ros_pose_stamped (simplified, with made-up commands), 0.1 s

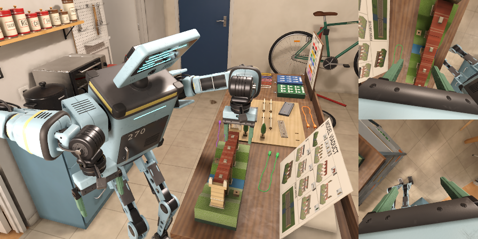R 411 -369 216, 0 0 -100, 0 -100 0, 110. L 523 134 247, 0 1 -100, -88 -48 -1, 74. Base. Camera 998 -562 788, -66 57 -48, 67 74 -5
right_pose: {position: {x: 0.4108, y: -0.3692, z: 0.2161}, orientation: {x: -1.000, y: 0.001, z: 0.001, w: 0.002}}
right_gripper: {position: 0.1100}
left_pose: {position: {x: 0.5225, y: 0.1336, z: 0.2470}, orientation: {x: -0.860, y: 0.511, z: 0.001, w: 0.005}}
left_gripper: {position: 0.0744}
base: {forward: 0.0000, left: 0.0000, turn_left: 0.000}

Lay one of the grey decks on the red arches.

right_pose: {position: {x: 0.4105, y: -0.3691, z: 0.2155}, orientation: {x: -1.000, y: 0.001, z: 0.001, w: 0.001}}
left_pose: {position: {x: 0.5022, y: 0.1998, z: 0.2454}, orientation: {x: -0.861, y: 0.509, z: 0.006, w: 0.003}}
base: {forward: -0.0001, left: 0.0001, turn_left: 0.000}
